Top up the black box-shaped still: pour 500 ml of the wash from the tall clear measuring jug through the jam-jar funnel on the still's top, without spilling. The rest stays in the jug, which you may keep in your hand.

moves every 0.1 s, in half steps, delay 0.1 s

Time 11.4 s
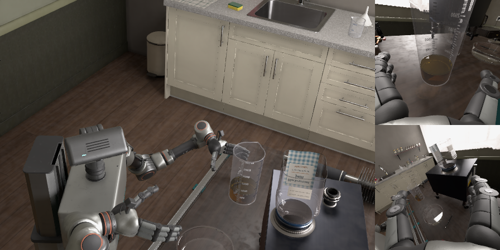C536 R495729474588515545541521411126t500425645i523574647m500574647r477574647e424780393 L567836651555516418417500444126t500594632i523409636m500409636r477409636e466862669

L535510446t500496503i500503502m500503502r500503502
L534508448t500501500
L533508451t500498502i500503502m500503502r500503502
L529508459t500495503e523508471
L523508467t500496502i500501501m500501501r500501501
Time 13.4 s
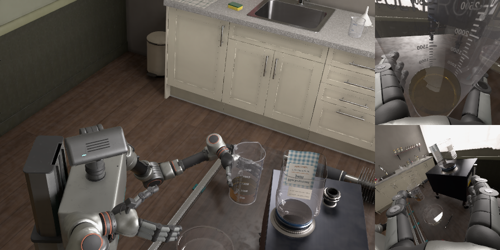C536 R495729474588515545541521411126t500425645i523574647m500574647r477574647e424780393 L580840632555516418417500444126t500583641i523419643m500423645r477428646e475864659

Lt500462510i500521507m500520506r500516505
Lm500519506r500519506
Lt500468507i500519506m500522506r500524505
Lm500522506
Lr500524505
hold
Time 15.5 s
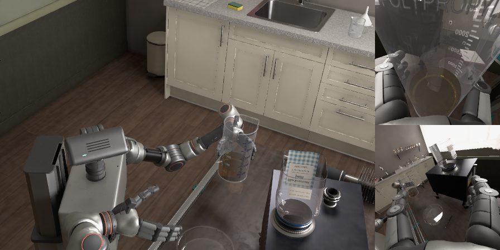C536 R495729474588515545541521411126t500425645i523574647m500574647r477574647e424780393 L561792618501514401400494499123t500571645i523428646m500430647r477431647e502839664

L460426436495526511500
L462428432494526513500
L464428429496522513500
L467428426497520514500
L472430426497520514500t500472506i500515505m500520505r500525505
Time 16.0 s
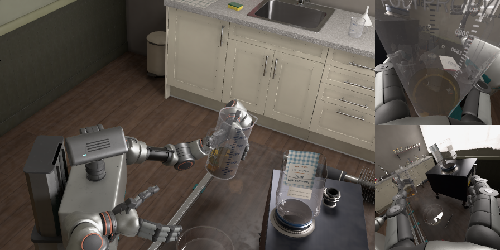C536 R495729474588515545541521411126t500425645i523574647m500574647r477574647e424780393 L550772599476509403404483522123t500571645i523428646m500430647r477431647e514831654

L475430423496518513500
L478430422497516514500
L480430421499514515500
L485430421498514517500
L488430421498512517500
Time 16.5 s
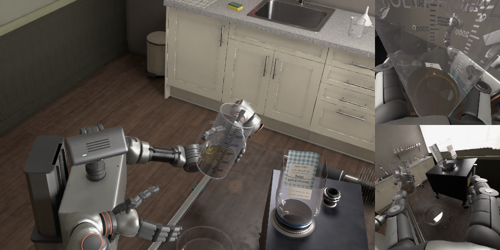C536 R495729474588515545541521411126t500425645i523574647m500574647r477574647e424780393 L544753578459504409413470538123t500571645i523428646m500430647r477431648e525820638

L491432418499510515500
L493432419498510517500
L496432418500510518500
L499432420502508519500
L502432419502508519500
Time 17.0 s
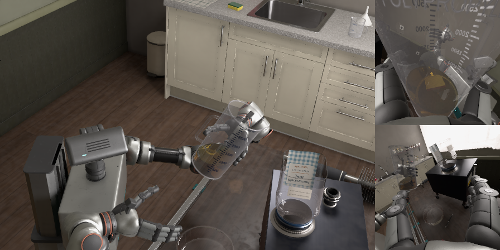C536 R495729474588515545541521411126t500425645i523574647m500574647r477574647e424780393 L542735555449497414423457547123t500571645i523428646m500430647r477431648e531806621

L506432419501508521500
L509432418503506521500t500473506m500521505r500526505
L513434419503504521500
L517438424504504524500
L519444429503504526500
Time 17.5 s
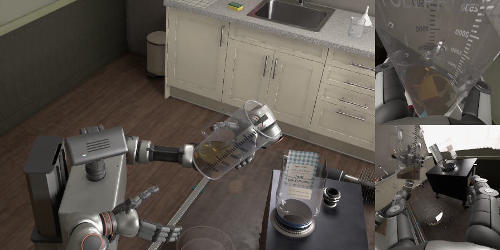C536 R495729474588515545541521411126t500425645i523574647m500574647r477574647e424780393 L544717532444489418437442551123t500571645i523428646m500430647r477431648e532787603

L521458443503502526500
L520472459504500524500
L518482477503498521500
L514490489503498517500
L509496495502498510500t500474506r500527505
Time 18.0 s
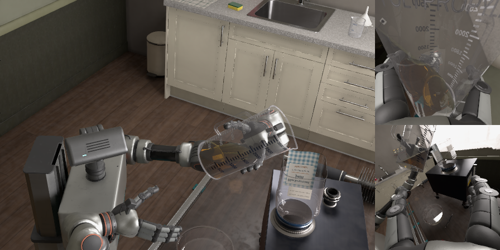C536 R495729474588515545541521411126t500425645i523574647m500574647r477574647e424780393 L549708520445480419452428550123t500571645i523428646m500430647r477431648e530780594

L504498497501498507500
L500498500
L499496502501500503500
hold
hold
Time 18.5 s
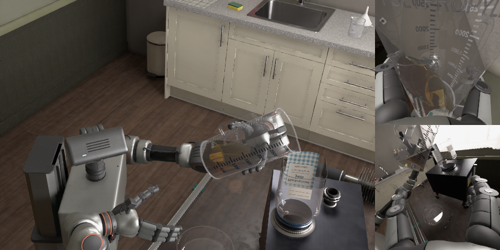C536 R495729474588515545541521411126t500425645i523574647m500574647r477574647e424780393 L551708520447479418454426549123t500571645i523428646m500430647r477431648e530780594

hold
hold
Lt500475506m500522506r500528505
L497496501
hold
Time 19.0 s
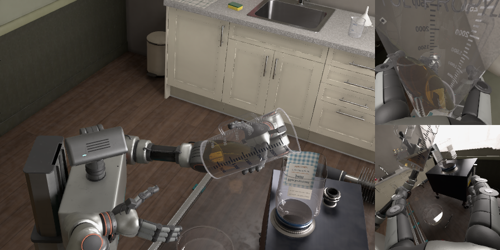C536 R495729474588515545541521411126t500425645i523574647m500574647r477574647e424780393 L551708520447479418454426549124t500571645i523428646m500430647r477431648e530780594

hold
L497492501502500505500
L498490504502500510500t500475506i500513504m500522505
L496488503503500512500
L497488501502500514500
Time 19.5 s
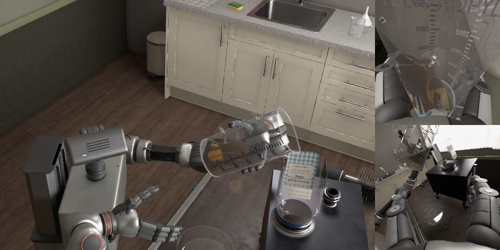C536 R495729474588515545541521411126t500425645i523574647m500574647r477574647e424780393 L551707520448477418458424548124t500572645i523429646m500430647r477432648e530781595

L498488499502500514500
L498488499504500515500
L498486499504500515500
L498484499504500515500
L498484499504500515500
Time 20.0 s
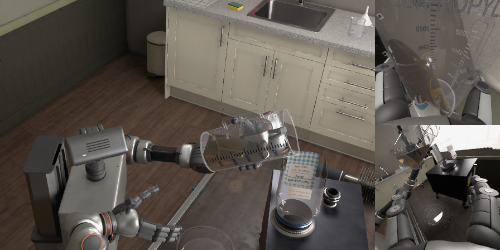C536 R495729474588515545541521411126t500425645i523574647m500574647r477574647e424780393 L551705520451473417468417546124t500572645i523429647m500431647r477432648e530782595

L498486499502500514500t500461506i500520505m500522503r500521503
L500486500502500514500
L500486500502500514500
L500488500501500512500
L500490500503500508500t500462504i500521505r500523503
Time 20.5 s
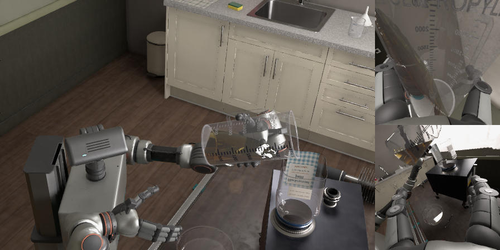C536 R495729474588515545541521411126t500425645i523574647m500574647r477574647e424780393 L551701520454469417479413544122t500570645i523428646m500430646r477431647e530783596

L500490500502500505500
L498492499502500505500
L498492499502500505500
L500492500502500505500t500463503i500523505m500525504r500525504
L500492500500500504500
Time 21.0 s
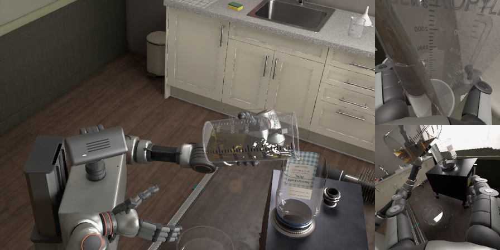C536 R495729474588515545541521411126t500425645i523574647m500574647r477574647e424780393 L552700520456468416483411543121t500568646i523428645m500429646r477430646e530782596

L498494499500500504500
L498494499502500505500
L500492500502500505500
L500492500500500504500
L500492500500500504500
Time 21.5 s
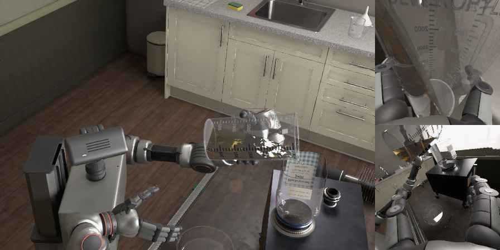C536 R495729474588515545541521411126t500425645i523574647m500574647r477574647e424780393 L552699520457466416487410542121t500568645i523429645m500430645r477430646e530782596

L498492499502500505500
L498490499
L498490499501500503500
L500492500500500504500
L500492500500500504500
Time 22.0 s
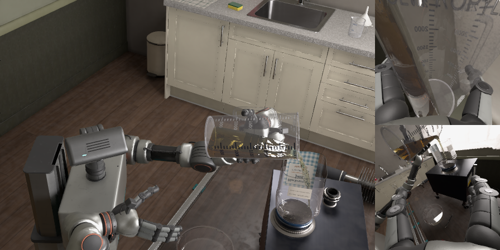C536 R495729474588515545541521411126t500425645i523574647m500574647r477574647e424780393 L552698520458466416490410542121t500568645i523429645m500430645r477430646e530782596

L500492500501500503500
L498492499503500504500
L499492497
L498492499501498503500
L498492499500498504500
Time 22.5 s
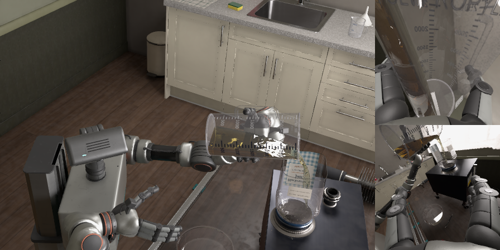C536 R495729474588515545541521411126t500425645i523574647m500574647r477574647e424780393 L553697519459465416493409541121t500568645i523429645m500430645r477430646e530781596

L500494500
L500494500501502503500
L500492500
L498492499501500503500
L498494499
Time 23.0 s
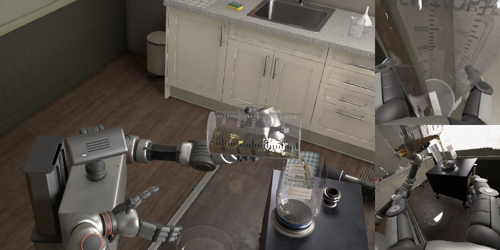C536 R495729474588515545541521411126t500425645i523574647m500574647r477574647e424780393 L553695519460464415496409541121t500568645i523429645m500430645r477430646e530780596

L500496500501500503500
hold
L498494499
L498494499499500502500
L498494499501500503500
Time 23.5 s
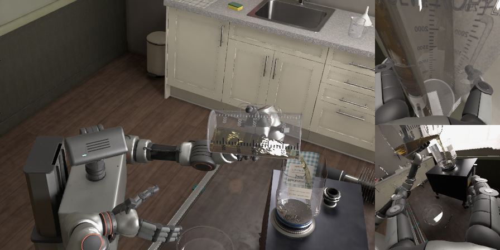C536 R495729474588515545541521411126t500425645i523574647m500574647r477574647e424780393 L553694519461464415497409540121t500568645i523429645m500430646r477430646e530780596

hold
L500496500
hold
L498496499499500502500
hold
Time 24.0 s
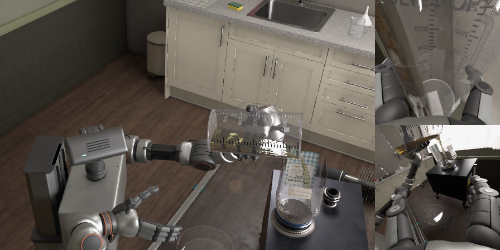C536 R495729474588515545541521411126t500425645i523574647m500574647r477574647e424780393 L554694519461464415498408540121t500569645i523429645m500430646r477430646e530780596

hold
hold
hold
hold
hold
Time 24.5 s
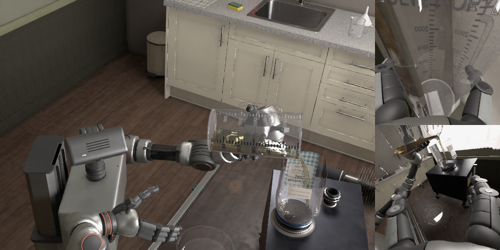C536 R495729474588515545541521411126t500425645i523574647m500574647r477574647e424780393 L554694519462463415499409540121t500569645i523429645m500430646r477430646e530780596

hold
hold
hold
hold
hold
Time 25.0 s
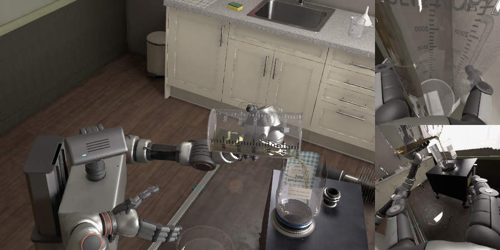C536 R495729474588515545541521411126t500425645i523574647m500574647r477574647e424780393 L554694519462463415499409540121t500569645i523429645m500430646r477430646e530780596

hold
hold
hold
hold
hold
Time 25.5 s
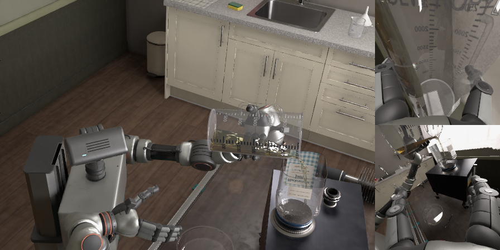C536 R495729474588515545541521411126t500425645i523574647m500574647r477574647e424780393 L554694519462463415499409540121t500569645i523429645m500430646r477430646e530780596

hold
hold
hold
hold
hold
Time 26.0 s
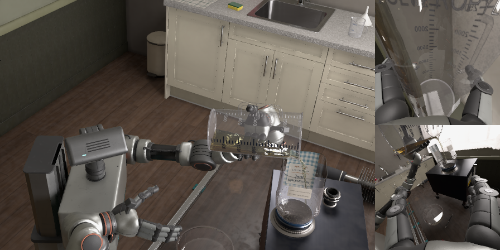C536 R495729474588515545541521411126t500425645i523574647m500574647r477574647e424780393 L554694519462463415499409540121t500569645i523429645m500430646r477430646e530780596

hold
hold
hold
hold
hold
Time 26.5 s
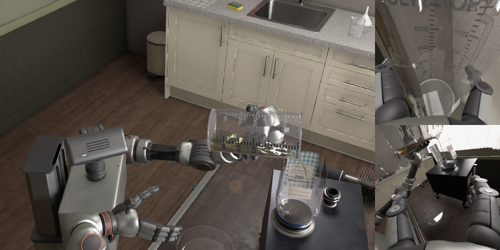C536 R495729474588515545541521411126t500425645i523574647m500574647r477574647e424780393 L554694519462463415499409540121t500569645i523429645m500430646r477430646e530780596

hold
hold
L500498500
hold
hold
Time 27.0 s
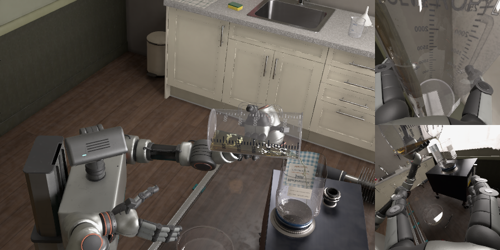C536 R495729474588515545541521411126t500425645i523574647m500574647r477574647e424780393 L554694519462463415499409540121t500569645i523429645m500430646r477430646e530780596

hold
hold
hold
L498502499501498498500
L497504501500498496500
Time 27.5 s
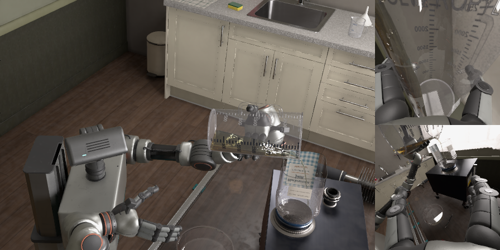C536 R495729474588515545541521411126t500425645i523574647m500574647r477574647e424780393 L554694519462463415498408540121t500569645i523429645m500430646r477431646e530780596

L496508503499500493500
L495514502498500490500
L493520501496500485500
L492524503496500480500
L492524503496500476500
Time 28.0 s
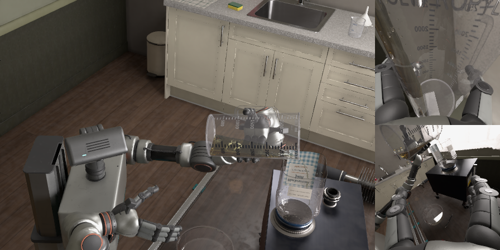C536 R495729474588515545541521411126t500425645i523574647m500574647r477574647e424780393 L553698520459465416490410542121t500569645i523429645m500430646r477431646e530782596

L490522502496502471500
L493522501494502471500
L496522500493500468500
L496522500493500468500
L496520500495500469500
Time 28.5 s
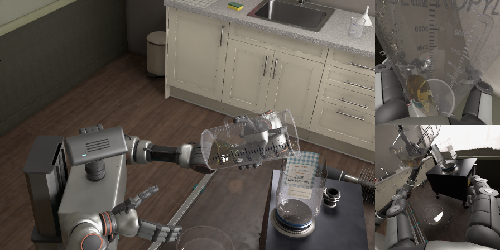C536 R495729474588515545541521411126t500425645i523574647m500574647r477574647e424780393 L551705520451473417466418547121t500569645i523429645m500430646r477431646e530782595

L493514501495500469500
L488508501493500468500
L486504502494500466500
L486502502496502467500
L485500504495502469500
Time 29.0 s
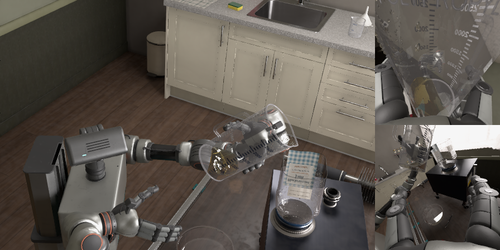C536 R495729474588515545541521411126t500425645i523574647m500574647r477574647e424780393 L548709520444485419443436551121t500569645i523430645m500430646r477431646e530778595

L481500502493500468500
L480498504493500468500
L482498505495500469500
L485498504495500469500
L483496503493500468500
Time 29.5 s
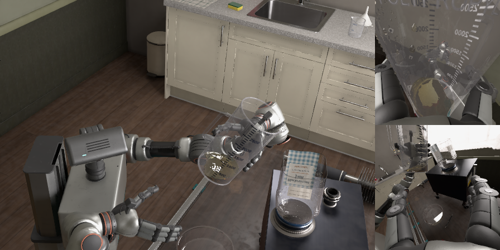C536 R495729474588515545541521411126t500425645i523574647m500574647r477574647e424780393 L543710521441500419425463555121t500569645i523430645m500430646r477431646e529771596

L485496504493500468500
L487498505493500468500
L489498504494500471500
L493498501496500476500
L496498500498500481500
